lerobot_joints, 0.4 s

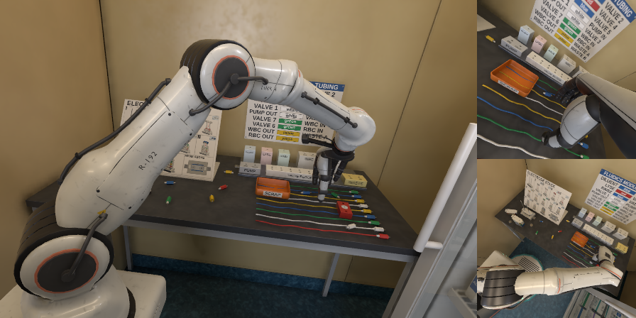R joints 55 36 75 22 56 -85, 560 -516 89, 0 -1 -100, 99 -10 0, 91, tips 21 11 177, 30 123 178, 5 123 178, -18 123 173, -39 126 155. Torso joints 463. Base. Camera -233 -264 500, 92 4 -39, 8 -99 9
{"j1.pos": 55.2, "j2.pos": 36.3, "j3.pos": 75.4, "j4.pos": 22.4, "j5.pos": 56.5, "j6.pos": -84.8, "grip.pos": 66, "thumb_x.pos": 20.9, "thumb_y.pos": 11.0, "thumb_z.pos": 177.0, "index_x.pos": 29.9, "index_y.pos": 122.7, "index_z.pos": 178.4, "middle_x.pos": 5.5, "middle_y.pos": 123.0, "middle_z.pos": 177.7, "ring_x.pos": -17.9, "ring_y.pos": 123.5, "ring_z.pos": 172.8, "little_x.pos": -39.3, "little_y.pos": 126.2, "little_z.pos": 155.3, "t1.pos": 462.9, "forward.pos": 0.0, "left.pos": 0.0, "turn_left.pos": 0.0}

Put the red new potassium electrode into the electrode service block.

{"j1.pos": 55.2, "j2.pos": 36.3, "j3.pos": 75.3, "j4.pos": 22.3, "j5.pos": 56.7, "j6.pos": -84.8, "grip.pos": 67, "thumb_x.pos": 20.9, "thumb_y.pos": 10.8, "thumb_z.pos": 177.0, "index_x.pos": 29.9, "index_y.pos": 123.4, "index_z.pos": 178.2, "middle_x.pos": 5.5, "middle_y.pos": 122.9, "middle_z.pos": 177.9, "ring_x.pos": -17.9, "ring_y.pos": 123.5, "ring_z.pos": 172.8, "little_x.pos": -39.1, "little_y.pos": 127.0, "little_z.pos": 154.7, "t1.pos": 462.9, "forward.pos": 0.0, "left.pos": -83.7, "turn_left.pos": 0.0}
